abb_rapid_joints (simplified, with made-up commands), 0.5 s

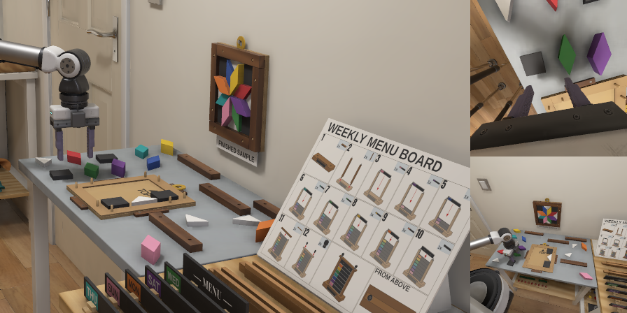R joints -104 93 95 135 92 84 52, 515 205 69, 0 0 -100, 99 11 0, 62. Torso joints 584. Base. Camera 294 -1666 598, 31 91 -27, 95 -31 4
MoveAbsJ [-103.7,93.3,95.4,134.7,91.7,83.8,52.5], v10, fine, tool0;
g_MoveTo 62.1;
Set_torso [583.6];
Set_base [0.0,0.0,0.0];

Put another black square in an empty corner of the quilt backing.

MoveAbsJ [-111.2,92.6,99.0,134.6,94.8,81.7,60.4], v150, fine, tool0;
